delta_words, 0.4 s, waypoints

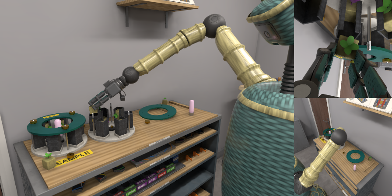R -263 313 980, -79 58 -21, 16 -13 -98, 35. Base. Camera 1362, 0 28 96, 100 0 0

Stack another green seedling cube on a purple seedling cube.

R left 3 down 9 away 3 tipaway 0 close 4 B500500500
